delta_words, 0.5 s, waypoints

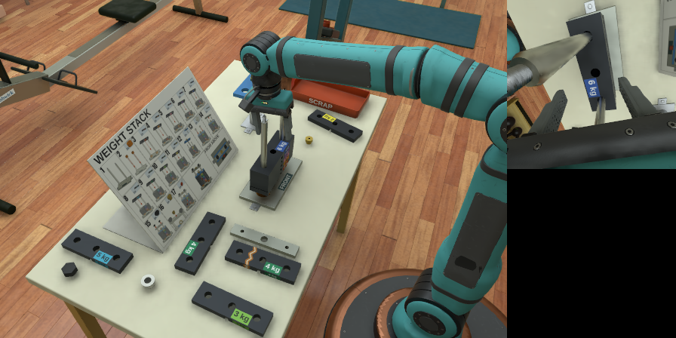R 49 732 871, 13 99 -6, -89 15 43, 74. Base. Camera 914, 0 71 71, 100 0 0

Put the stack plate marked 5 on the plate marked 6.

R left 37 up 123 near 23 tipnear 1 ccw 11 B500500500
